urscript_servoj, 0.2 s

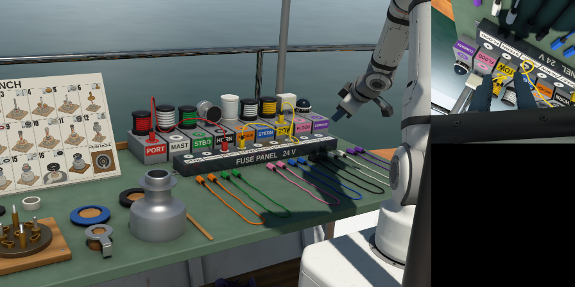R joints 33 19 122 -73 -18 16, 581 -256 1014, 72 -11 -69, -31 84 -46, 28. Torso joints 497. Camera -517 771 1429, 82 -46 -34, -48 -88 3
servoj([0.5701, 0.3380, 2.1293, -1.2708, -0.3142, 0.2841])
rq_move(189)
set_torso([0.497])

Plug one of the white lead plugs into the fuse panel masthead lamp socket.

servoj([0.6252, 0.4163, 2.1024, -1.2914, -0.4001, 0.5669])
